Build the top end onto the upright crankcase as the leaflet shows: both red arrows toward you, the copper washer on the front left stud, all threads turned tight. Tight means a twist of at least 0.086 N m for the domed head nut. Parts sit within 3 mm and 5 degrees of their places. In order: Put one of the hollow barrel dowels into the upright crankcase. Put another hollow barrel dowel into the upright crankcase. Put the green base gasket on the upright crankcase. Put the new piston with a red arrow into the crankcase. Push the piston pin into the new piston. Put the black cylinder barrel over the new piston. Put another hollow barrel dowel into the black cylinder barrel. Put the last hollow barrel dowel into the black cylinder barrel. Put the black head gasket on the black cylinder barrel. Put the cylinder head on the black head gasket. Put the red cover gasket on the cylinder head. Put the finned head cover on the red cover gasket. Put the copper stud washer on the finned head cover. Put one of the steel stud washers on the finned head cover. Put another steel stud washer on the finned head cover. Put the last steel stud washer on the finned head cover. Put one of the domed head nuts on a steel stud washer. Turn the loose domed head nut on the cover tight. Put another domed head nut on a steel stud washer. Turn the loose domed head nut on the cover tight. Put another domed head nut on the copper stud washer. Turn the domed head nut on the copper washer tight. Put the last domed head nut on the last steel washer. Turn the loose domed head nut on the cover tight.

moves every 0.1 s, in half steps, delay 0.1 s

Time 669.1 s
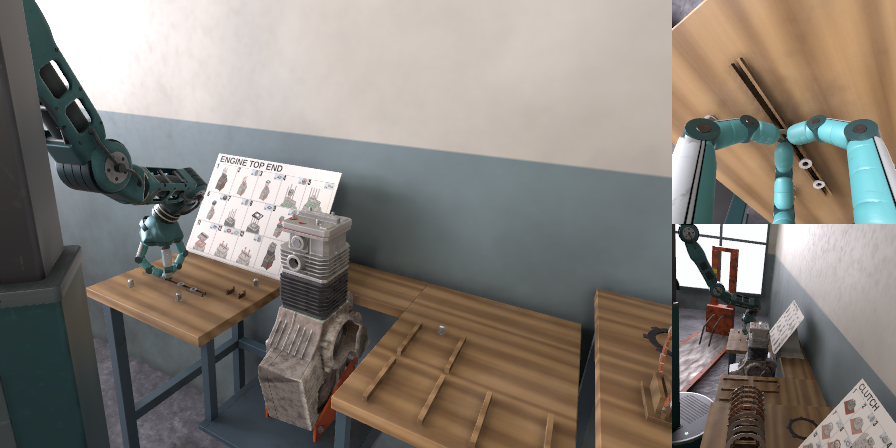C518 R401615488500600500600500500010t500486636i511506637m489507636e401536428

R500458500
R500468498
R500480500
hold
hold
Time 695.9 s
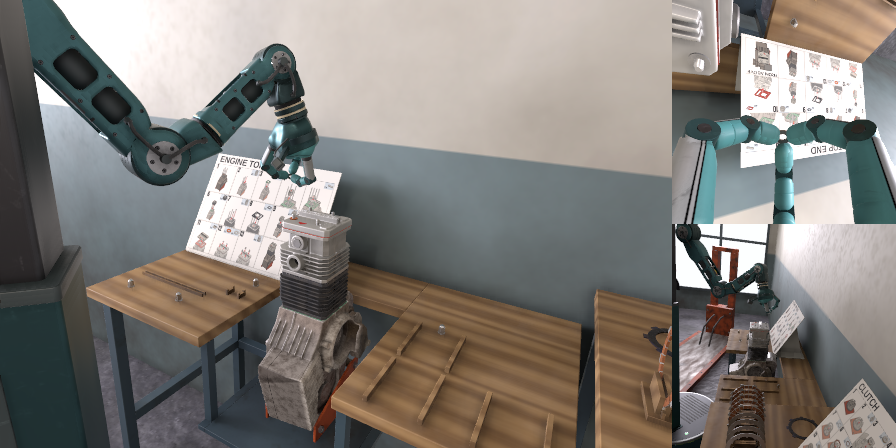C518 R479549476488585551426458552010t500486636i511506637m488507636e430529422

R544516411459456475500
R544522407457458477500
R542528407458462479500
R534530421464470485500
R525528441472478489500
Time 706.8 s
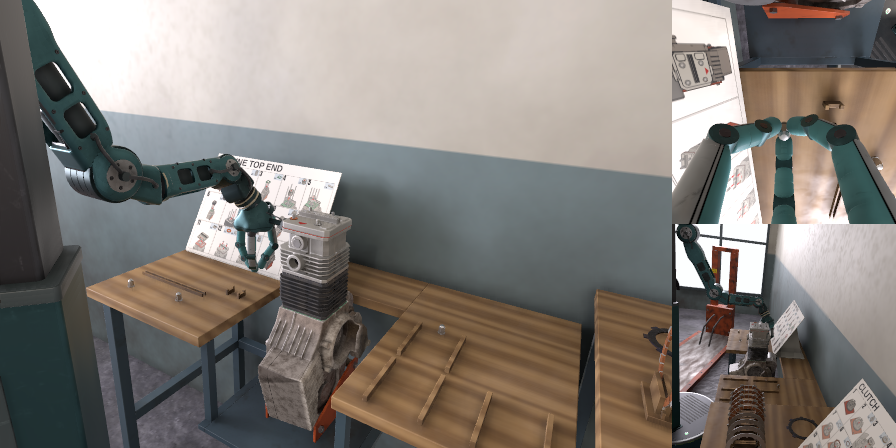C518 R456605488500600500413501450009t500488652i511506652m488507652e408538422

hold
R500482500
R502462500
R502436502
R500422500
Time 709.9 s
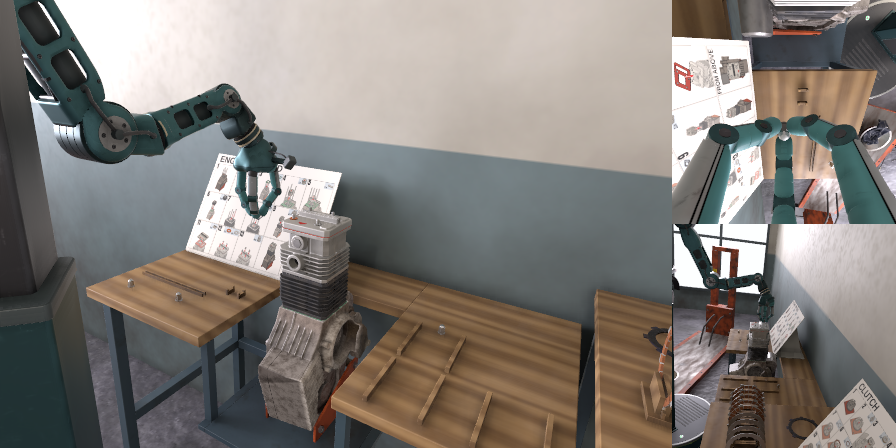C518 R460569478501600499413500450009t500488652i511506652m488507652e411520414

B449500500
B459500500
B475500500
hold
hold
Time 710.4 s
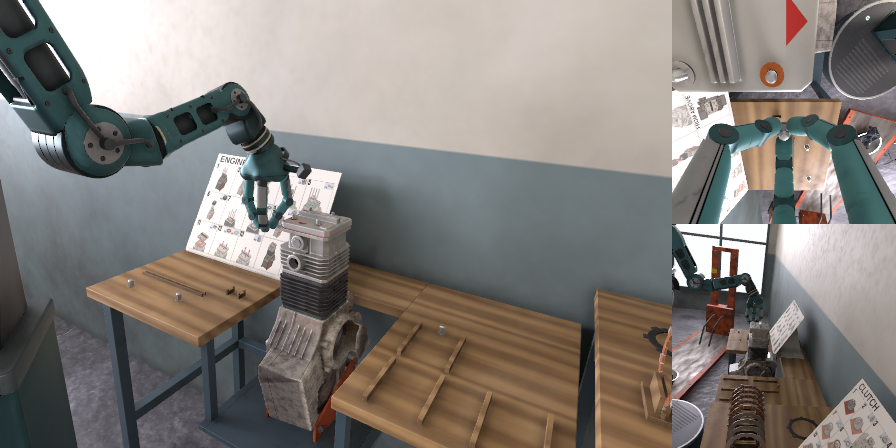C518 R468568456500600501413500450009t500488652i511506652m488507652e419520392

hold
hold
hold
hold
hold
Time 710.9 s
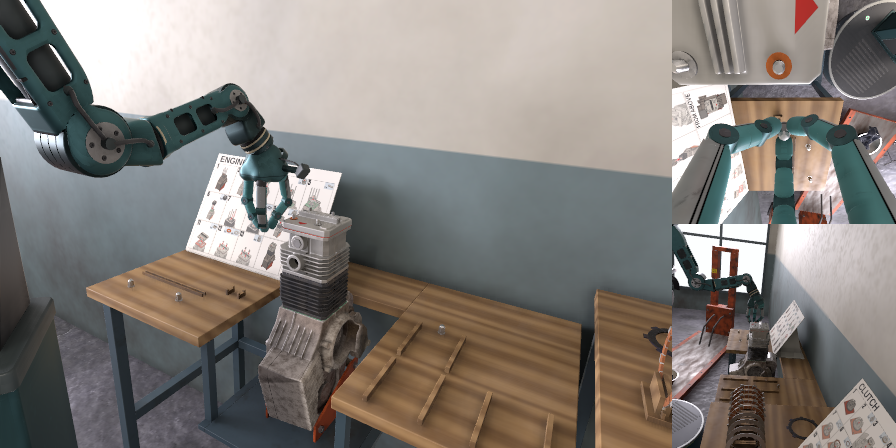C518 R467569458500600500413500450009t500488652i511506652m488507652e419520392

hold
hold
R504486504
R512468504500498500500
R526446507500494500500
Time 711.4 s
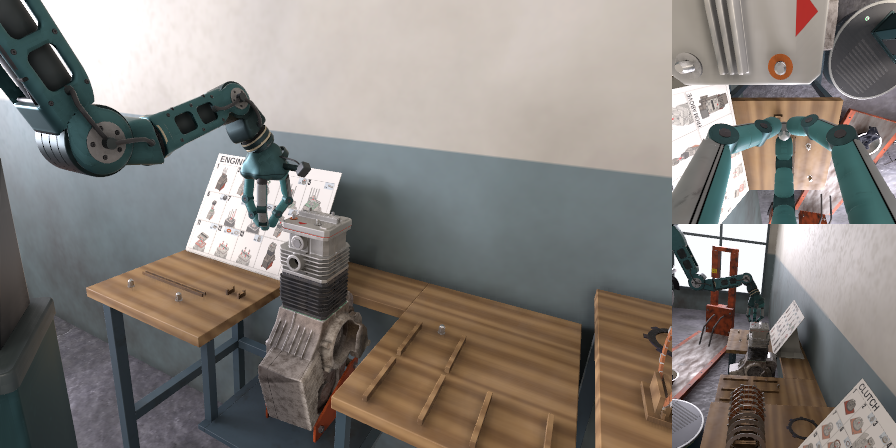C518 R468567458500600500413500450009t500488652i511506652m488507652e419520392

R542434513500490500500
R564436519500486500500
R578452518498484502500
R576476516498484500500
R564496511500488500500i489495494
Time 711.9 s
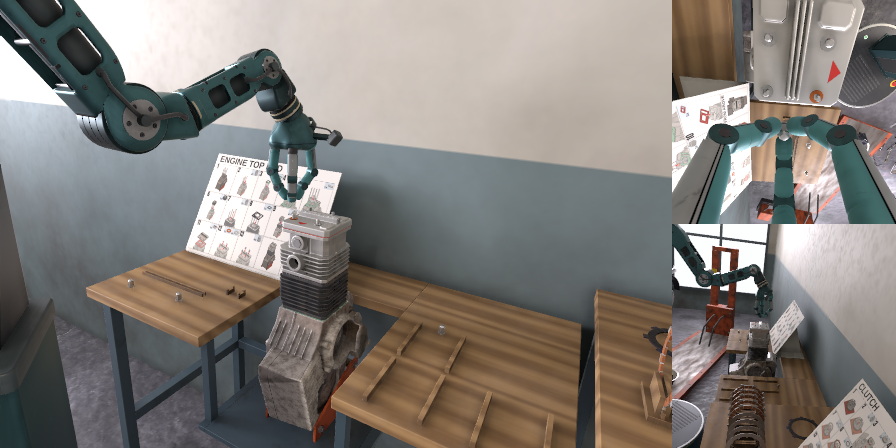C518 R483553462500600499419499441009t500488652i511506652m488507652e429513400

R538508503i489495494
R516508500502496500500i489495494
R502506500i489495494
R500504500500500498500i489495494
R498502500i489495494
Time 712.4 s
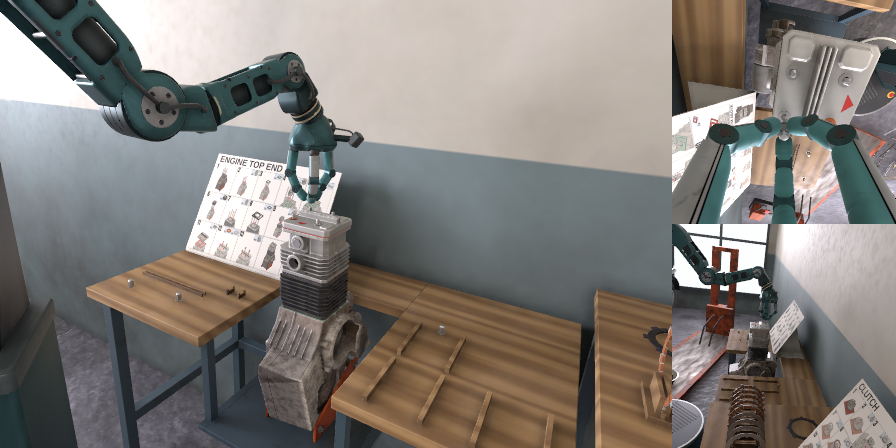C518 R490554463500600500423500437009t500488652i511506652m488507652e435509402

Ri489495494
R500500500i489495494m510493494
R500502500i489495494m510493494
R500506500i489495494m510493494
R502510498i489495494m510493494
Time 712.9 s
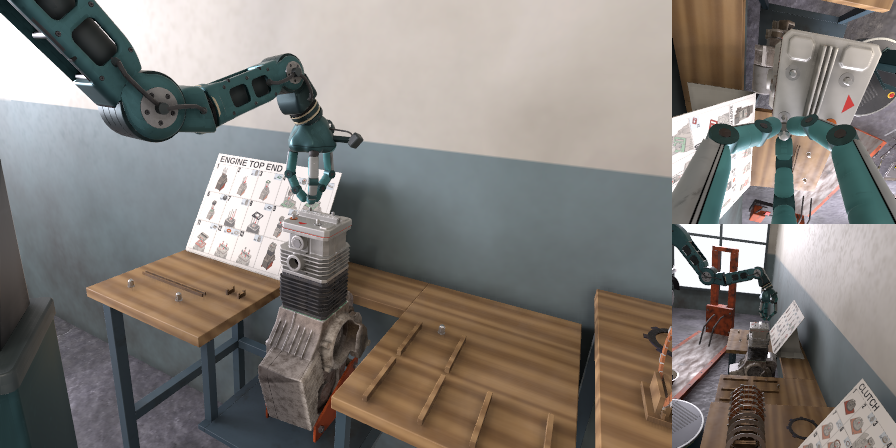C518 R490555463500600500422500437009t500488652i511506652m488507652e435509402

R502512498502500500500i489496494m510493494
R502512498i489496494m510493494
R500512500i489496494m510493494
R500508500i490496495
R500506500i490496495
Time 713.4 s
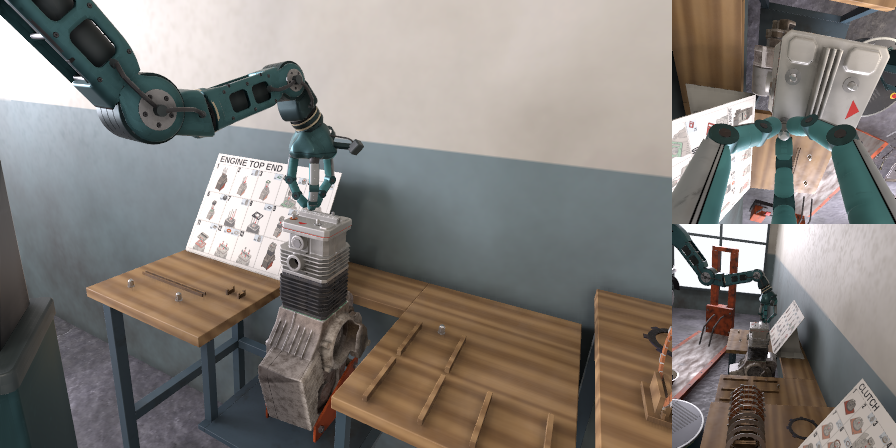C518 R490558463500600500422500437009t500488652i511506652m488507652e435510401

Ri489496495m510493495
Ri489496495
Ri489496494m510493494
Ri489496494m510493494
R498502500500504500500t499508496i488495494m512492494
R498500502500520500500t499509495i487494493m513492493
R498498502500542500500i487494493
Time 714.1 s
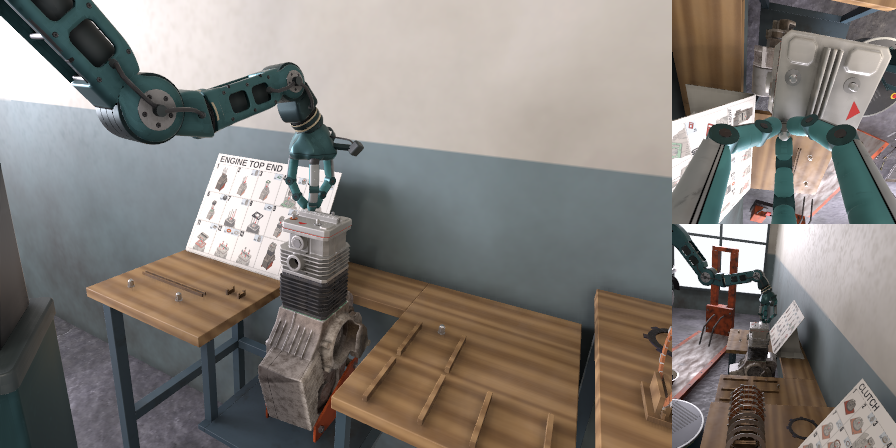C518 R490558463500600501422501438009t500488652i511506652m488507652e434510401

R498498502500572502500i487494493
R496498502500598502500i487494493
R498498502498612500500i487494493m511493493
R498498500500614498500i487494493m510493493
R498498500504614498500i487494493m510493493
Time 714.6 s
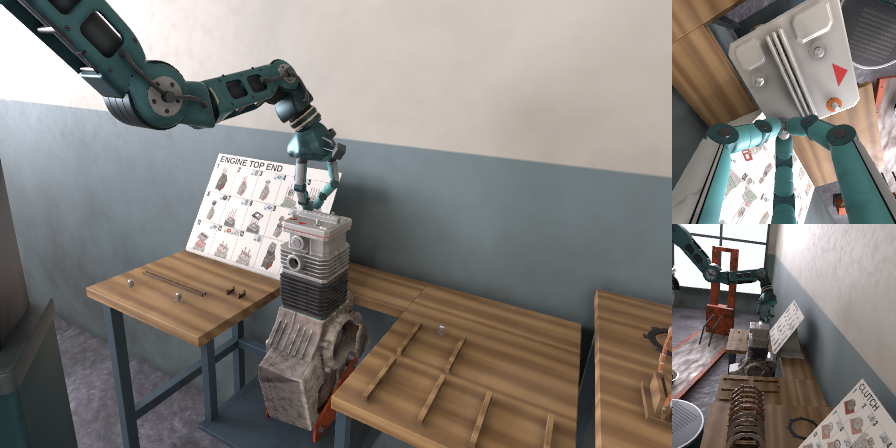C518 R490558463499600500400499501007t500488652i510506652m490506652e435505409

R498498500508616496500i487494493
R498496500514614496500t500510495i488494493m510493494
R498496498518614496500
R498496498522614497500
R498496498522614501500
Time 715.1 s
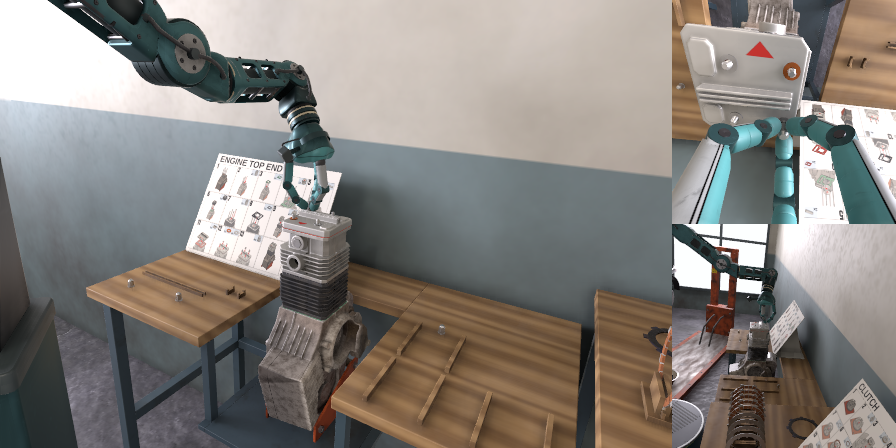C518 R490558463506599508449496586007t500488652i510506652m489506652e440491419

R498496500524614505500i488494493m511492493
R500496500524614507500
R500496500524612511500i489494494m511492493
R500496500522612515500i488494494m511492493
R500496500516610520500i488494493m511492492
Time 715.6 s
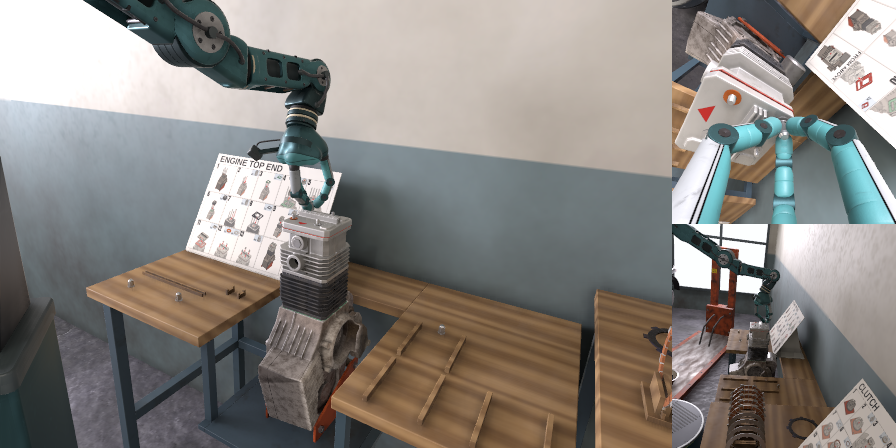C518 R490558463515597517546477586008t500488651i510506652m489506652e448485418

R500496500513610524500m511492493
R502498502509612526500m511492493
R502498502507612526500i487493492m511492493
R502498502503614524500i488493492m511492493
R502498502499614522500m511492493
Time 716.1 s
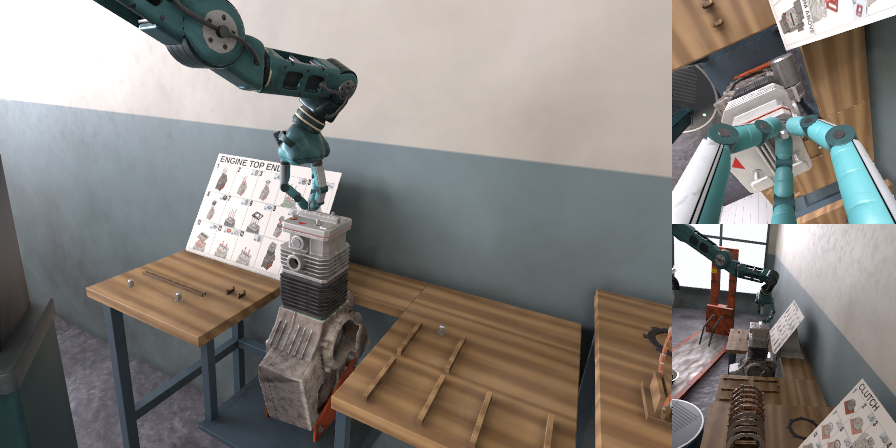C518 R490558463512599512599488504007t500488651i510506652m489506651e454486411

R502500502494614520500m510492494
R502500502492612518500m510492494
R500500500494614514500i489494493m511492493
R498500500498614508500m511492493
R498500500500614502500m511492493
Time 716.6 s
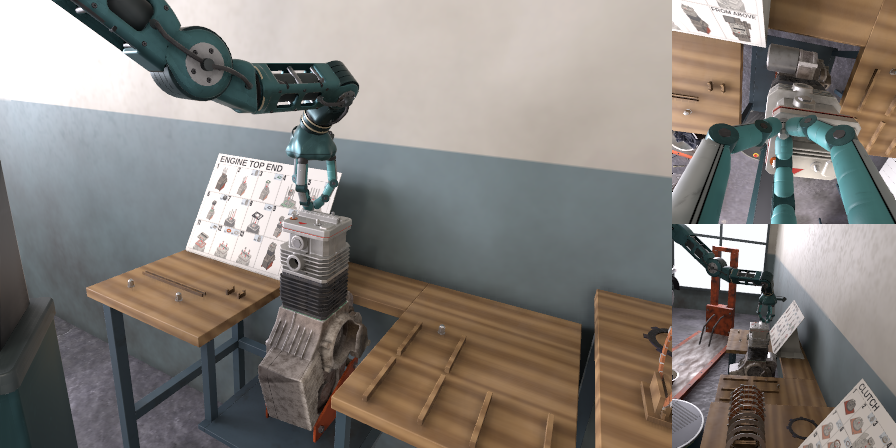C518 R490558463501600501555500417007t500488651i510505651m489506652e450497404

R498500500500614500500m511492493
R498500500500616500500m510492493
R498500500500608500500m510492493
R498500500502568498500m510492494
R498500500500528498500m510492494
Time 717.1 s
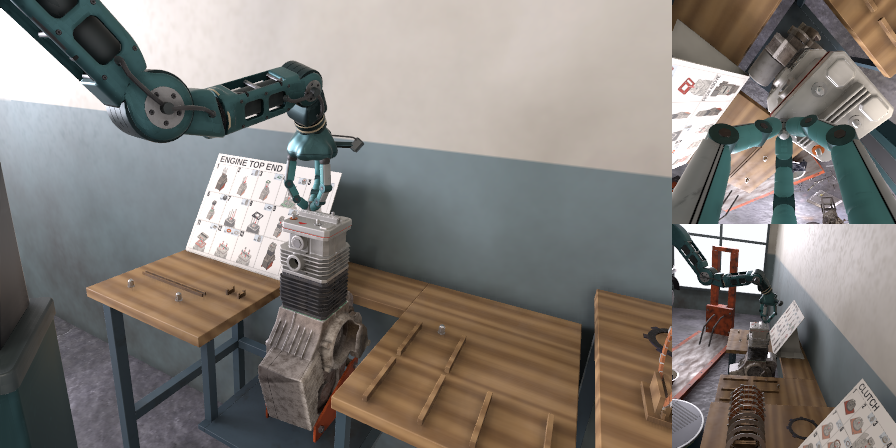C518 R490558463500600500459500409007t500488651i510506651m489506651e438510399

Rm510492494
Rm510492494
R498498502500498502500t500507496i491495495m508494495
Rt500502499i497498499m503498499
R498498500500488500500t500499500i501500500m499500500
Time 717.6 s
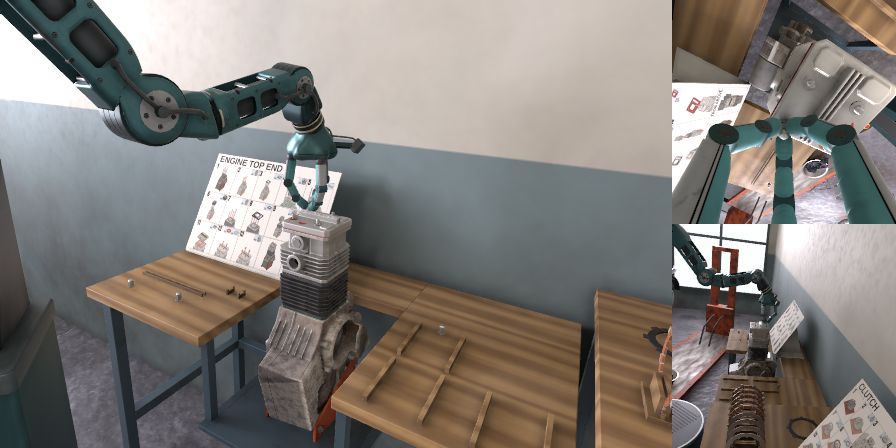C518 R490558463500600500448500414007t500488651i510506652m489506651e436510399

R498498500500450500500t500499500m499501500
R500498500498410500500t500498500i501501500m498501500
R500498500500390500500
R502498500502386500500i500500499
R502500500502384498500
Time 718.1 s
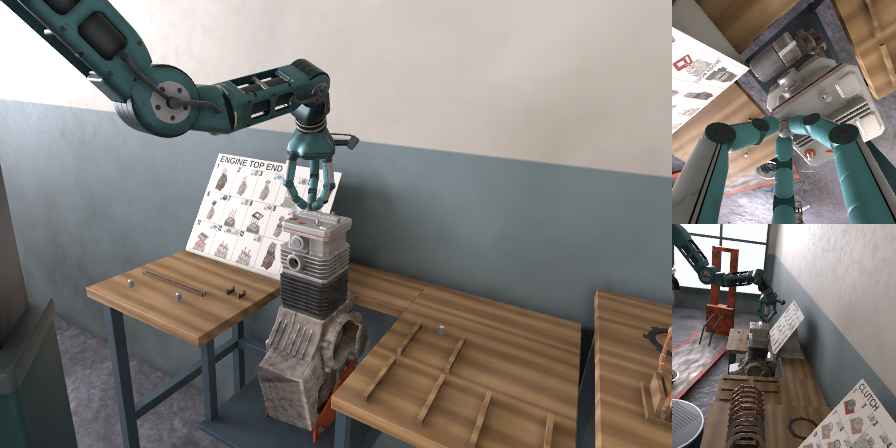C518 R490558463500600499499499400013t500485652i513508653m487507652e442507400

R500498500502384496500
R498498498506384490500i501500500
R498498498508384486500
R498498498508384482500
R498496500505386478500
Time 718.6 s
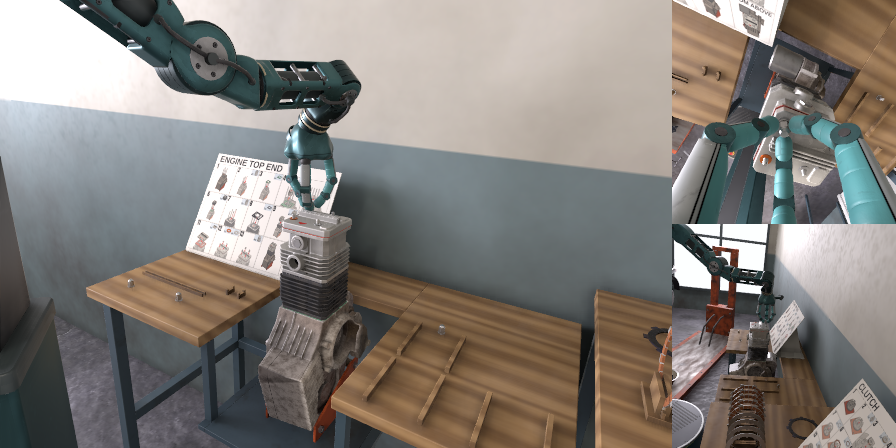C518 R490558462506600505586498449014t500485652i513508652m487508652e453492407

R498498500501386476500t500499500
R498500500497386476500i501500500m499501500
R498498500493386476500
R496498500489388476500t500499501i501501501m499501501
R498500500486388478500
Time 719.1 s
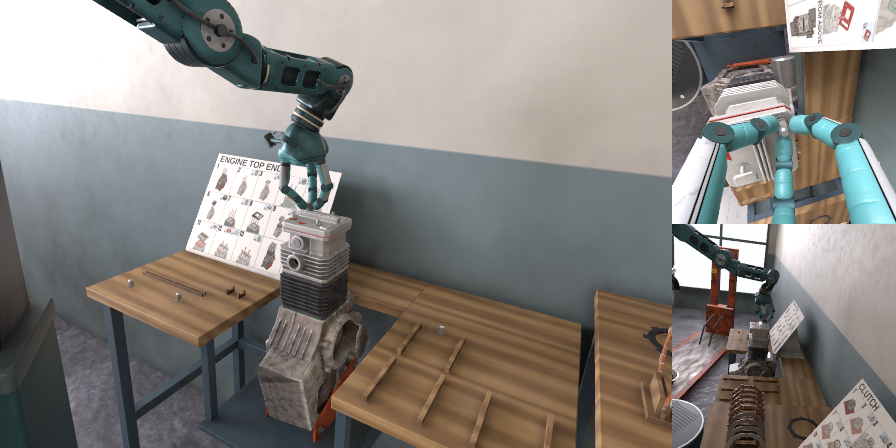C518 R490557462514598517586479546015t500484652i514508652m486508652e452484414

R498500500482388480500
R500498502478386485500
R500500502476388489500
R502500502474388495500
R502502502474386497500
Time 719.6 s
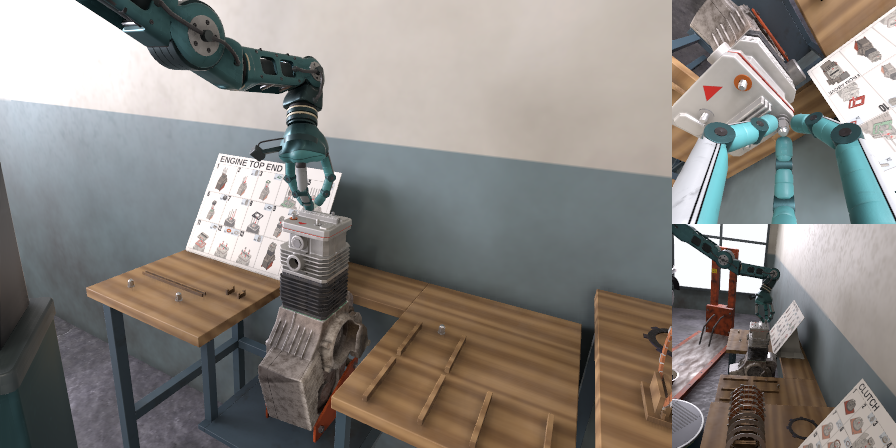C518 R490557463512598515502484599017t500484653i515508653m485508653e445486419

R500502502476384501500
R500502500480386504500
R500500500484386504500
R500502498490386502500
R500502498494384502500
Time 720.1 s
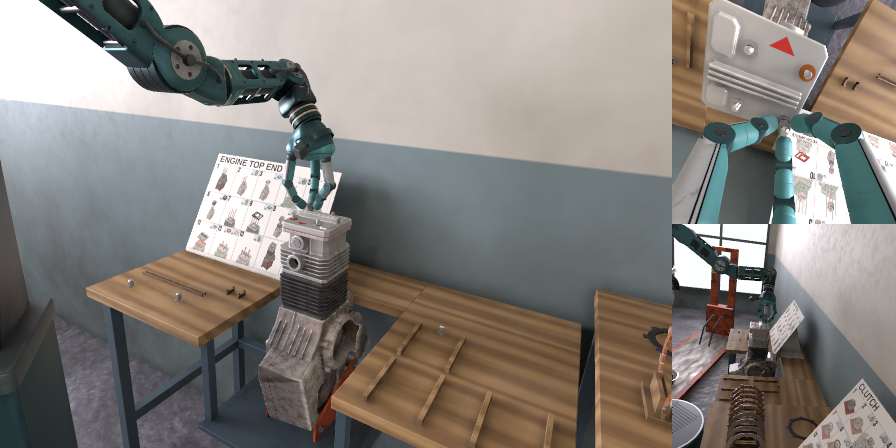C518 R490558463501600503416500554017t500484653i515508653m485508653e438496416

R500500498498392500500
R500498498500430498500
hold
R500500500500496500500
R500502500
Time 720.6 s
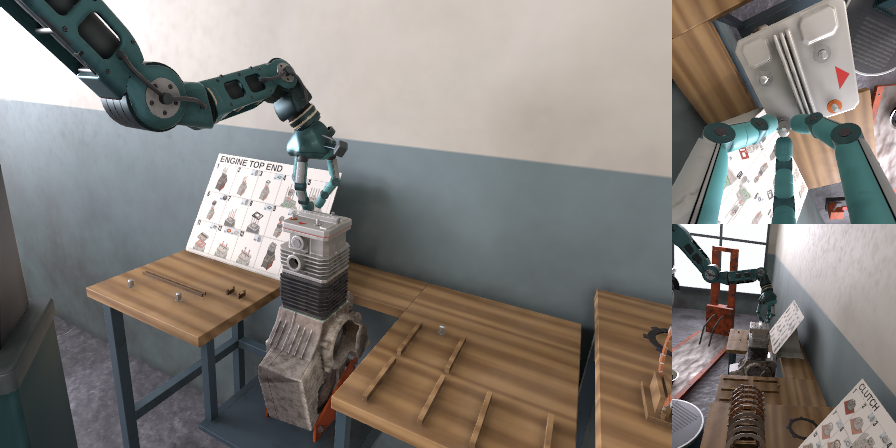C518 R490558463501600500401501484017t500484653i514508653m485508653e434507407

hold
hold
hold
hold
hold
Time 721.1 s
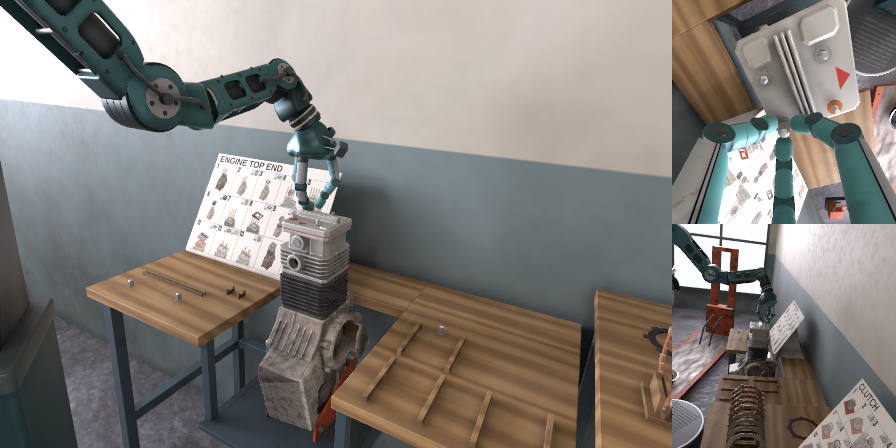C518 R490558463500600500401500484017t500484653i514508653m485508653e434507406

hold
R498500498500464500500t500506500i495497500m505497500
R498500498500430500500
R500502498500428500500t500503500i495497500m505497500
R500502500500446500500t500503499i498499499m502499499
R500504500500468500500t500507497i493496496m508496496
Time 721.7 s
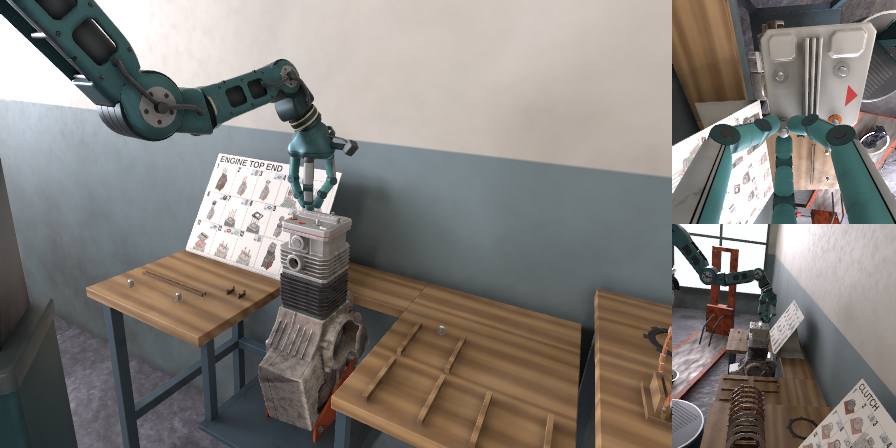C518 R490558462500600500413500451011t500486654i512507654m488507654e434510402

R500504500500490500500t500511494i488493492m513493492
R498502500500540502500t500514493i486492491m515491490
R498502500500588502500
R498500500500614500500t500512494m514492492
R498500500500620498500
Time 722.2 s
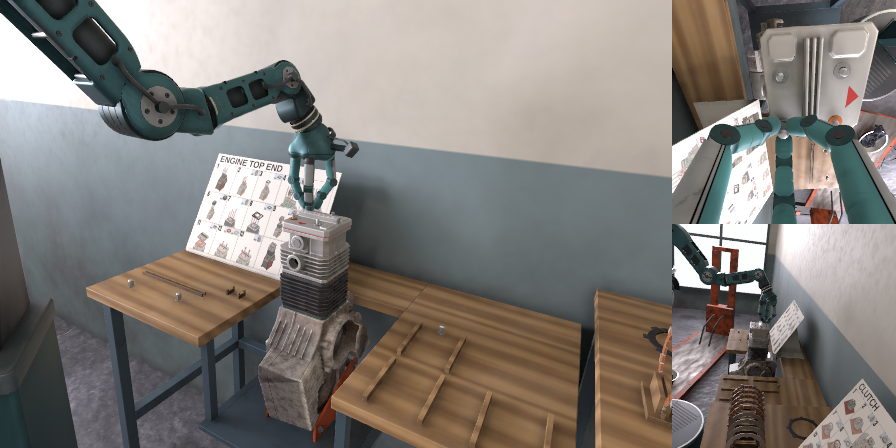C518 R490558463499600500407499464007t500488653i510506652m490506652e434509404

R498500500502620498500
R498500500504618498500
R498500498510618496500
R498498498516618496500
R498498498520618496500
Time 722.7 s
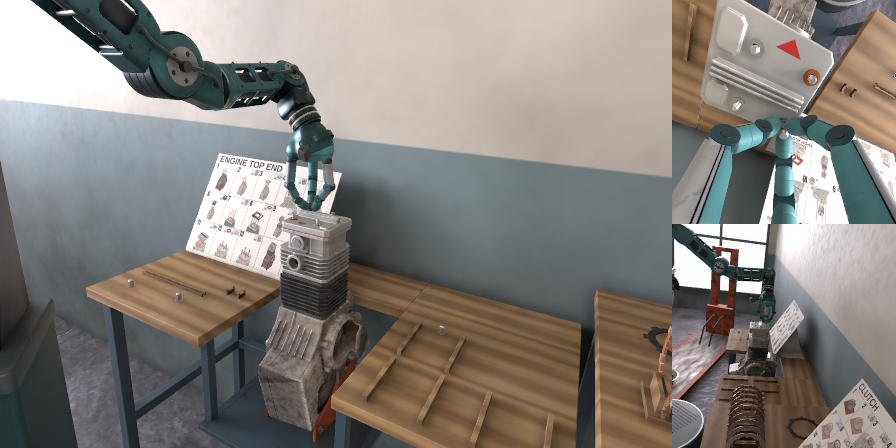C518 R490558463503600504423499564007t500488653i510506652m490506652e438495417

R498498498522618497500
R498498498524618501500
R498496498526616507500
R500496498524614511500i488493493m515491490
R500498498522614515500
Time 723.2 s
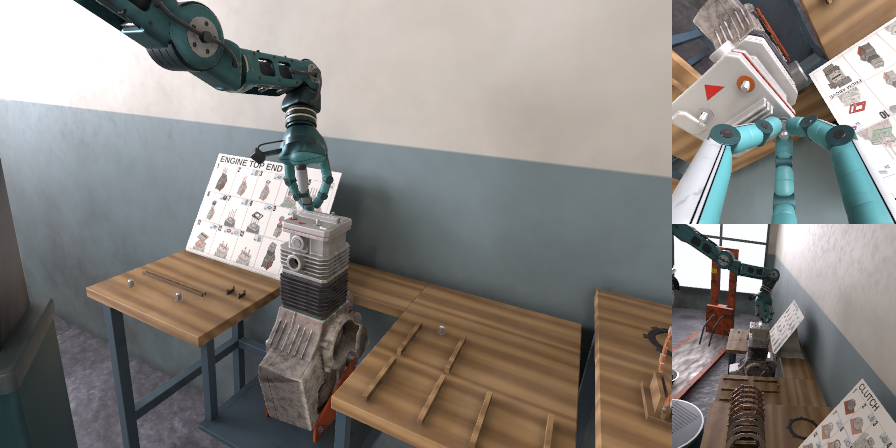C518 R489558462514598516518482597007t500488652i510506652m489507653e445486419

R500496500518616520500
R502498500514614522500
R502498500511616524500
R502498500509616526500
R502498500503616526500
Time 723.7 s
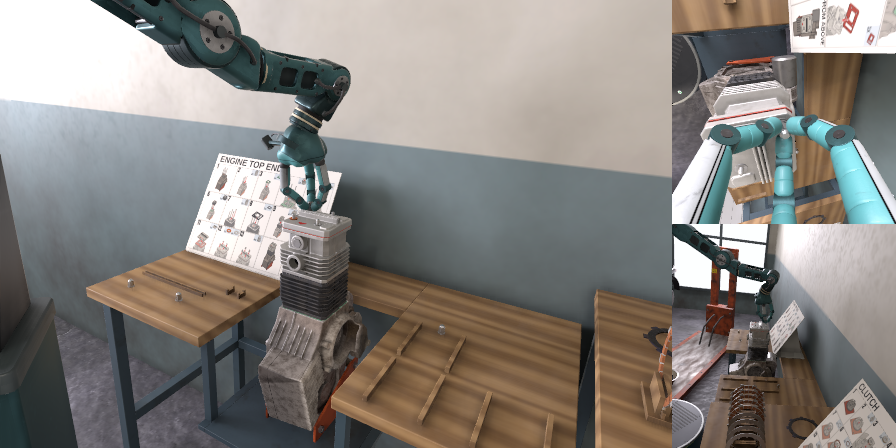C518 R490558462514598515594482531007t500489652i510506652m489506652e453485413

R502500500499616524500t500510495i486493491
R502500500494618520500
R502500500494620518500
R502500500494620512500
R500500498496618506500
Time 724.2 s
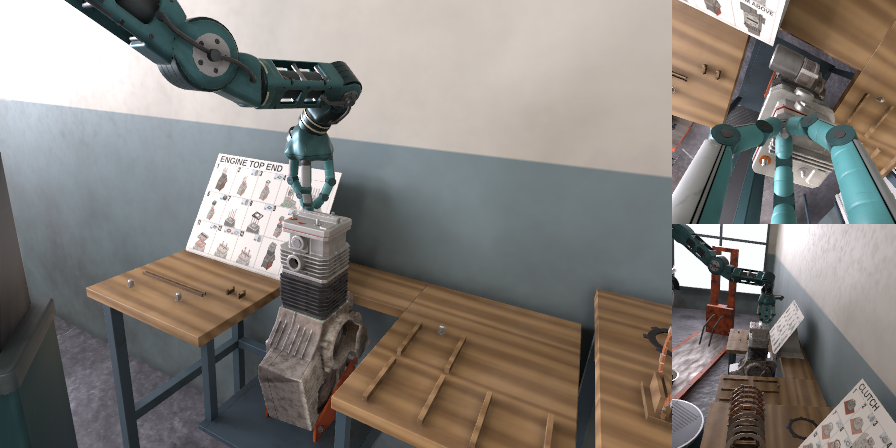C518 R490558463503600502574500433007t500488652i510506652m490506652e452494406

R498500498498618502500
R498500498500620500500i487493493m514492492
R498500498500620498500
R498500498500610496500
R498500498502572496500
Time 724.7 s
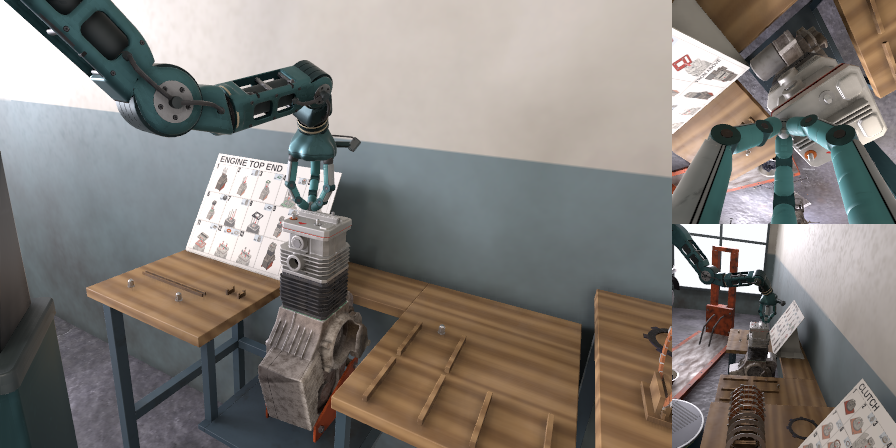C518 R490558463498600499478499402007t500488652i510506652m490506652e440508399

hold
R498500498500506498500
hold
hold
R498500498498496498500t500508496i489495494m511494494
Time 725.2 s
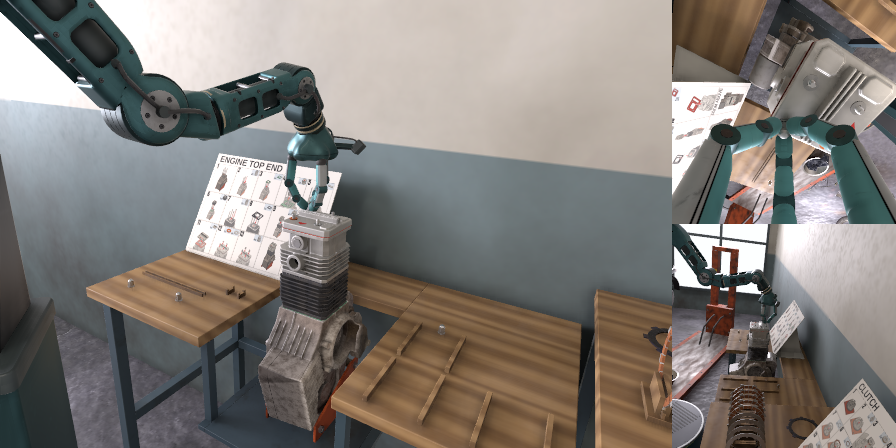C518 R490559463499600501448500415007t500488652i510506652m490506652e437510399

R498498498498488498500t500503499i496498498m504498498
R498498498498450498500t500499500i501500500m499500500
R498498498500410498500t500499500i501501500m499501500
R500498498500388498500t500499500i501501500m498501500
R502498498502384498500t500499499i501501500m498501500
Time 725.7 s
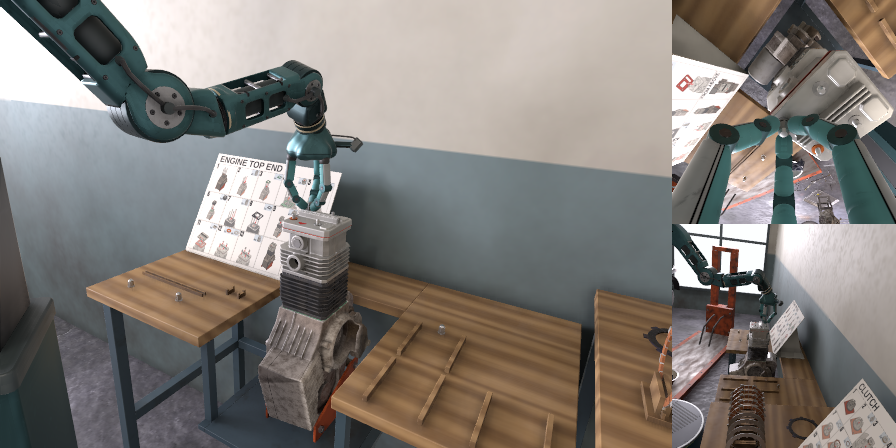C518 R490558462500600499479499402011t500485653i512507653m489506652e440508399

R502498500502384498500t500499499i502501500m497501500
R502498502504384496500t500499499i502501499
R500498500506384490500
R498498498508384486500i500500499
R496498498508386482500i499500500
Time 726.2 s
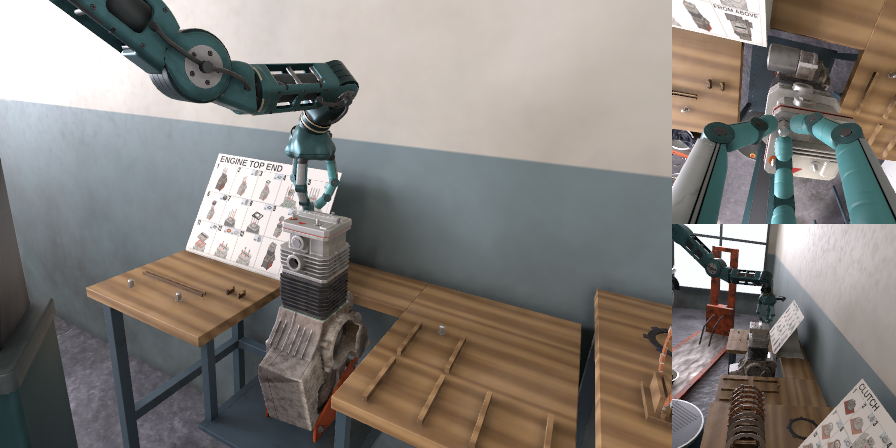C518 R490558462504600503573499432016t500484652i514508652m487508652e451495405

R498498498505386478500
R498498500501386476500i500500501
R498498500497386474500
R498498500493388476500
R496500500489388476500
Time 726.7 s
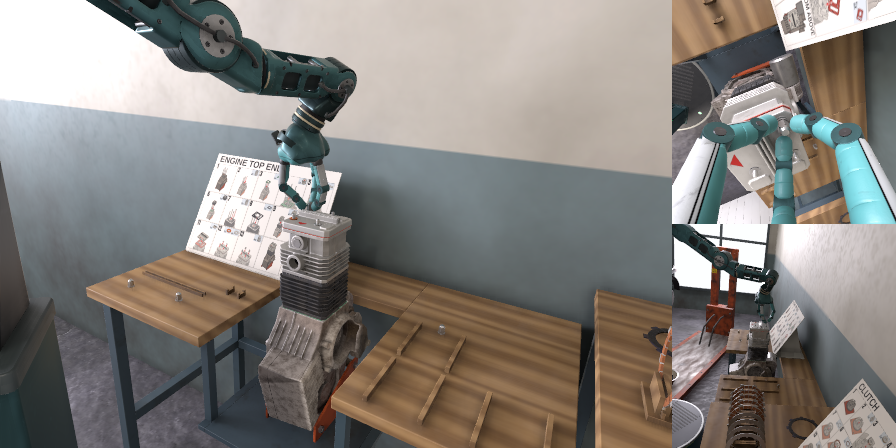C518 R490558462514598515595482527016t500483652i514508652m486508652e453486412

R498498502486386478500
R500500500480388480500
R508502496476388485500
R516500492476388487500
R514502494476384495500
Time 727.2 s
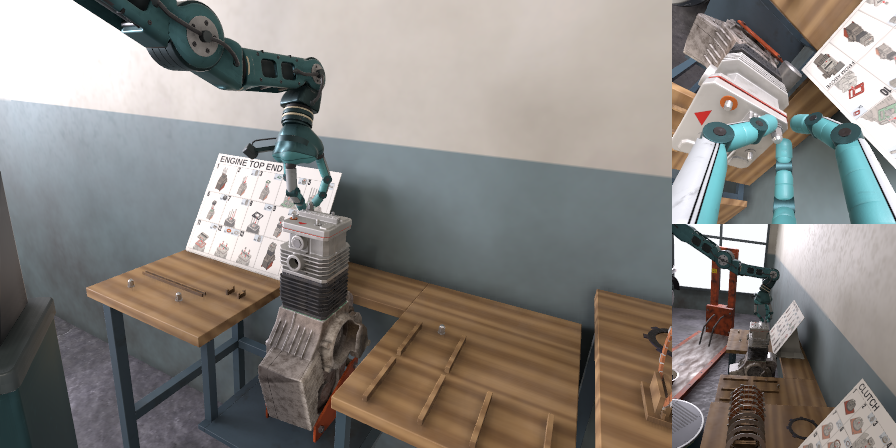C518 R488558463514598516523481595018t500484652i514508653m483510653e446486419

R508502498476386497500
R498500504476384501500
R494502504478384503500
R496500504484384504500
R502502500490386504500
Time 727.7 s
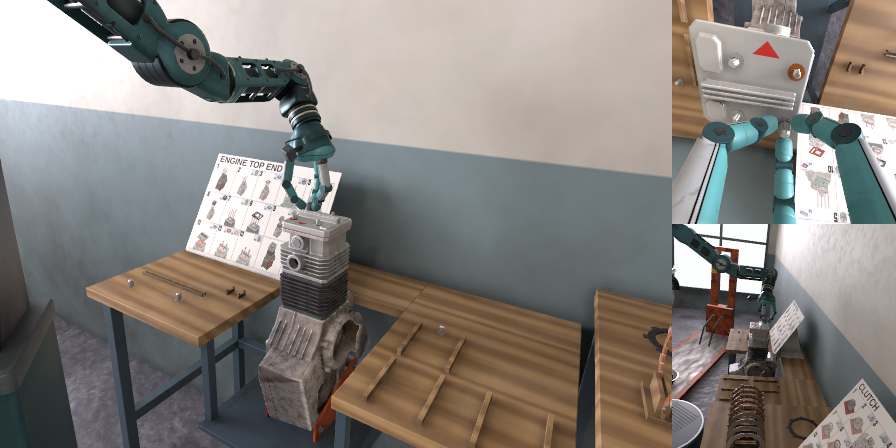C518 R490558462503600505429499570017t500484652i515508653m486508652e439493418

R504500498494386502500
R502500496498392500500
R506500492500430496500
R512500490
R518500488t500504499
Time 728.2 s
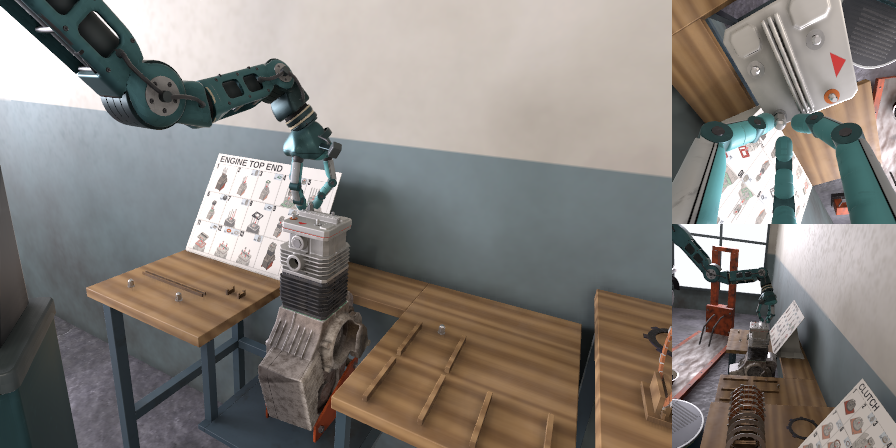C518 R487558464500600500401500487020t500480654i515509653m486508652e433507407

Rt500505498
R520500488498494500500t500504498i496498499m502499500
R520502488498462500500t500503499i495497500m504497500
R520502488498432498500
R516504490500430500500t500502499i495497499m505497500
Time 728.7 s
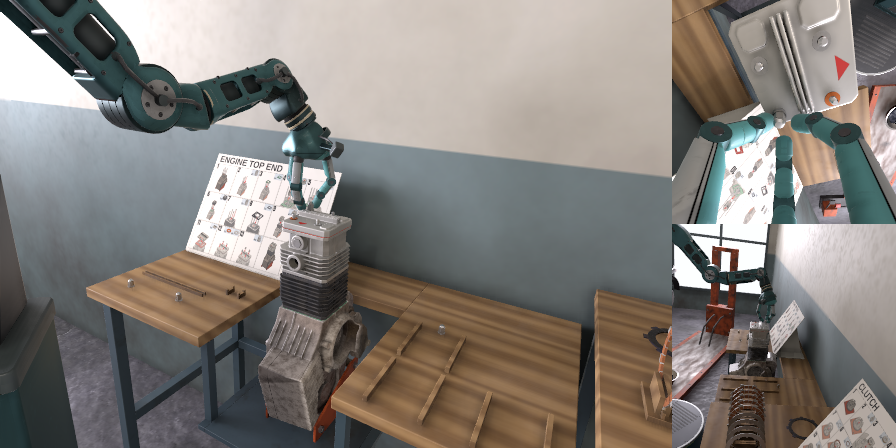C518 R488558464500600500403500475017t500480653i514508653m487507653e433508405

R504502498500446500500i494497500m502499500
R498502500500466500500i495497500m502499499
R494502502500488500500i499499499m505497498
R496504502500540500500t500504499i495497496m509495496
R498502502500588502500t500508497i490494493m513493493
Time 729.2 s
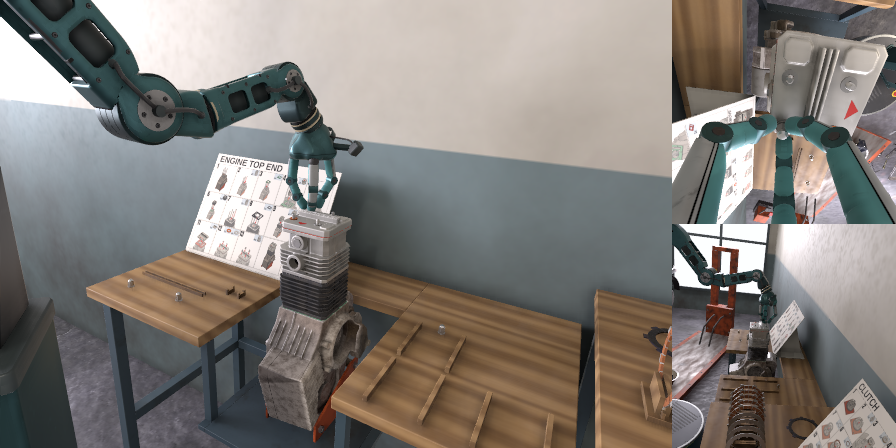C518 R490558462500600500421501439012t500482652i509505654m488507654e434510401

R500500502500614502500t500511495i485491490m515491490
R500500502500618500500
R502498500500620498500t500508496
R502498500504620498500
R502498498510620496500
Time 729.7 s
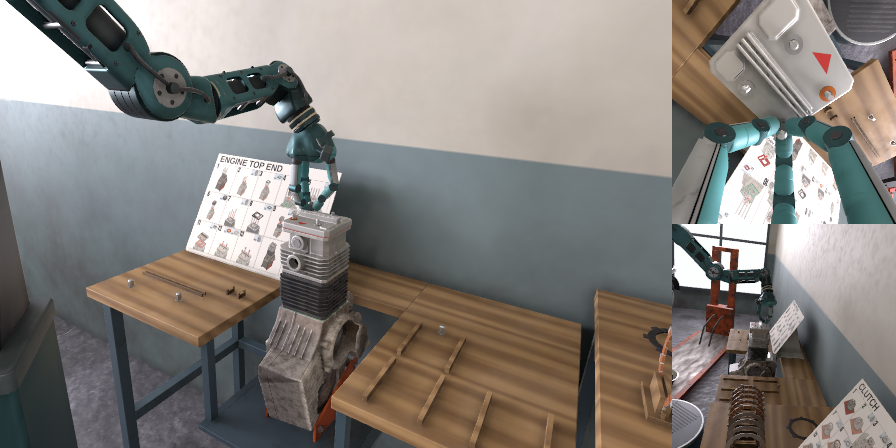C518 R489559463500600502404499526007t500486651i509505652m490506652e435502412

R500496496514620494500
R500496496518618496500
R500496494522618499500
R500496494524618503500
R500496494524618507500
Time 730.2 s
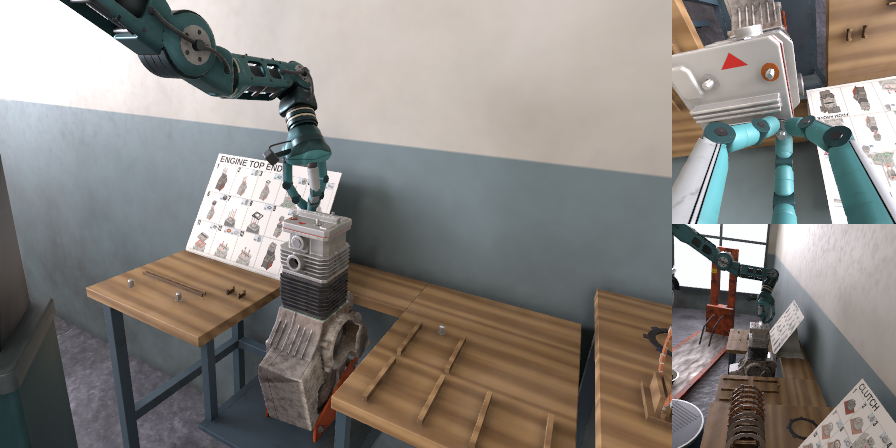C518 R489559463510599512475491596007t500486651i508505652m490506652e442488420

R500496494524616511500
R500494494524616515500
R498496494520616522500
R498496496517616526500
R500496496511616528500t500506497i485493491m516492491
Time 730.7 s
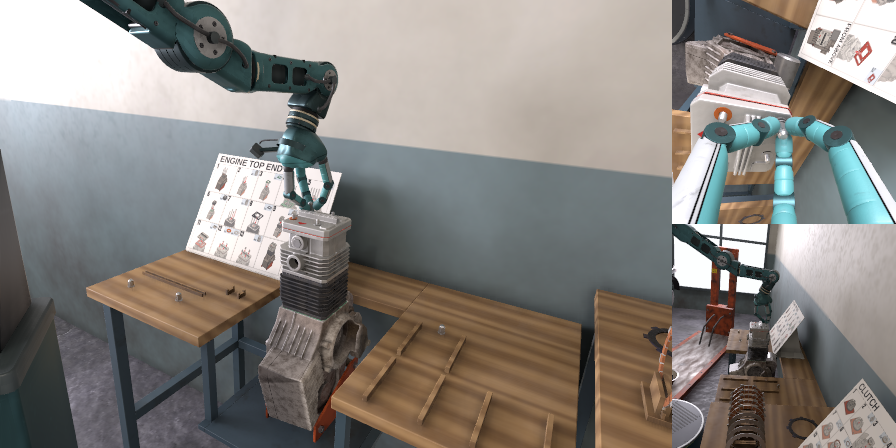C518 R490559463517597518571476566007t500486651i509505653m490506653e449486415

R500496496507616528500i484492490m516492491
R498496498503616528500i485493491m515492491
R498498498501618526500t500507497i484493491m515493492
R498498500497618522500i484493490m515493491
R498498500494620520500i484492490m515493492
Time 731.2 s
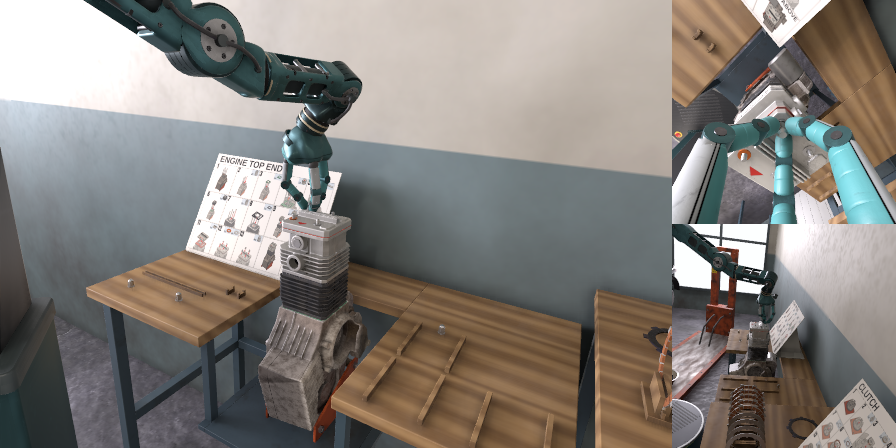C518 R490559462509599508595494470007t500486651i509505653m491505652e454489408

R496500500496620514500i484492490m514494491
R496500500498618508500i484493491m514494492
R496500500500618504500i485493491m514494492
R496500500502618502500i485493491m514494492
R496500502502618500500i485493491m514494492
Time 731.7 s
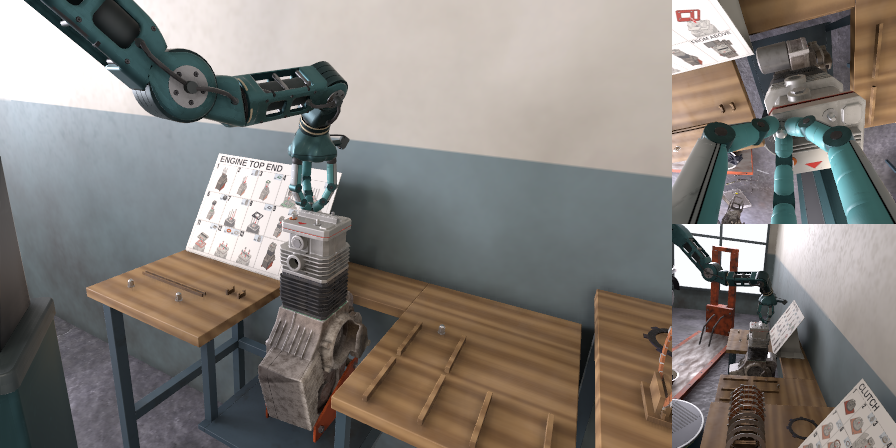C518 R490559462500600499520499402007t500485651i509505652m491505652e445504401

R498500502502610498500i485493491m514494492
R498498504502572498500i485493491m514494492
R500498504502528498500i485493491m515494492
Ri485493491m515494492
R500498502i485493491m515494492
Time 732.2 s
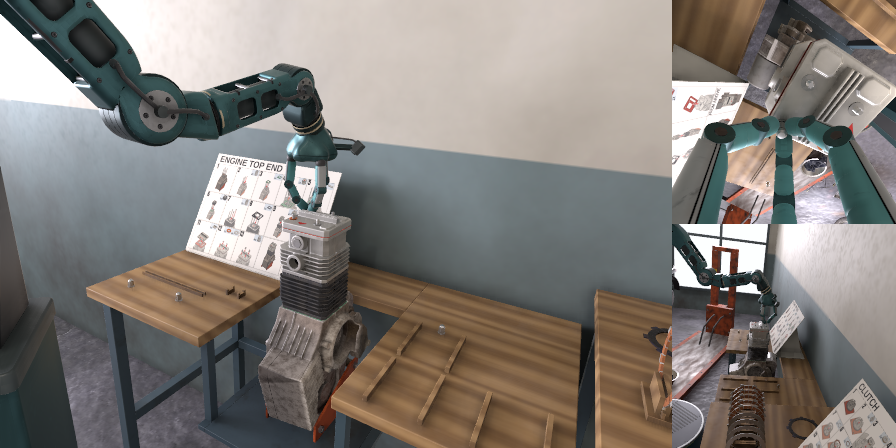C518 R490559462500600500448500414007t500486651i509505652m491505652e437510399

Ri485493491m515494491
Ri485493490m515494491
Rt500505498i490496494m510496495
Rt500502499i496498498m503499498
R500498502500490500500t500499500i500500501m499500500
R500498502500450500500t500499500i501500500m499501500
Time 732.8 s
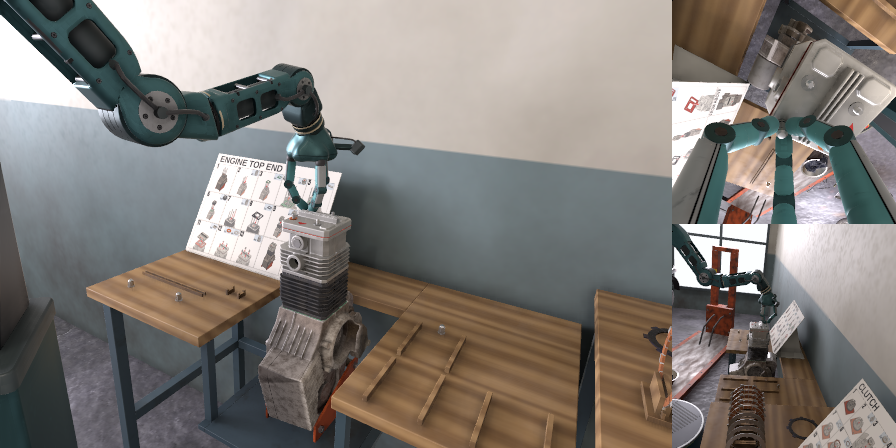C518 R490559462500600500449500414009t500485652i510506653m490506653e436511399

R500498500500410500500t500498500i501501500m499501500
R500498500500390500500t500498500i501500499
R500498500500386500500
R502498502502384498500
R500500500504384496500t500501500i499499499
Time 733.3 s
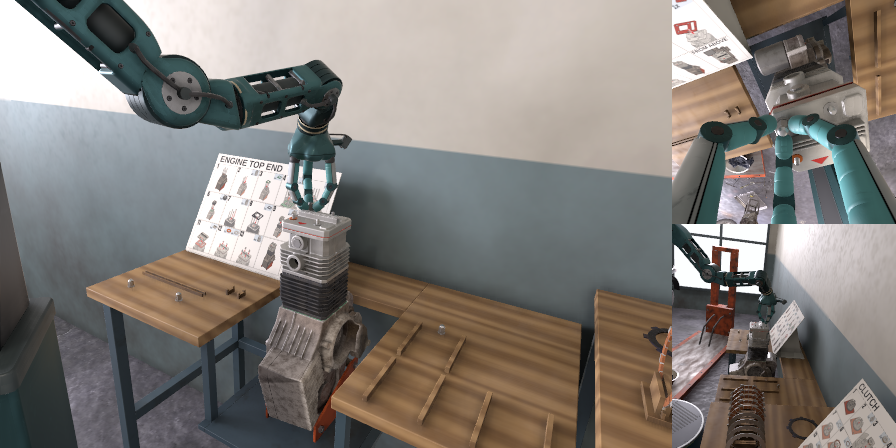C518 R490558462500600500530500404014t500482652i513507653m489507652e444504400

R500498500506384490500t500503500m499501500
R498498498508384484500i499499499
R496498498508384480500
R496498498505386478500i498499499
R496498500501386478500
